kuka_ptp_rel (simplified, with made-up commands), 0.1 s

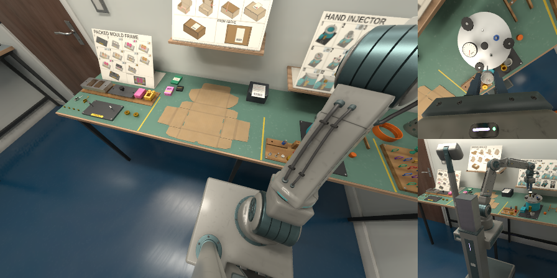R joints 3 26 -41 88 18 73 -12, 497 -277 225, 0 1 -100, -57 -82 0, 28. Torso joints 463. Base. Camera -9 168 634, 51 14 -85, 26 -97 0

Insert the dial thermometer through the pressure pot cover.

PTP_REL {A1 1.07, A2 1.10, A3 0.31, A4 -1.22, A5 0.53, A6 0.22, A7 -0.55}
GRIP(20.4)
